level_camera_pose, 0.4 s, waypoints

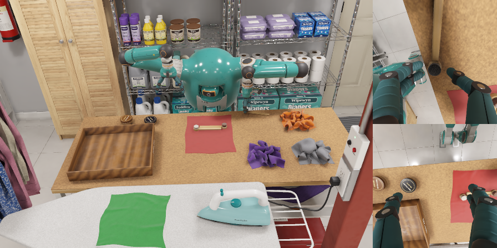R -141 909 1604, 0 100 0, 100 0 -4, 126, tips 0 -75 146, 12 74 147, -12 74 147. L 296 1065 1629, 1 100 2, -30 2 -95, 46, tips 0 32 145, 12 -31 146, -12 -31 146. Base. Camera 1102, -3 58 81, 100 5 0
R465727651500600500600500496126t500500500i500500500m500500500 L574766657501600502470502405046t500500500i500500500m500500500 B500500500

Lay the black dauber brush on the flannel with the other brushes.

L574770657503600507469508405046t500501500
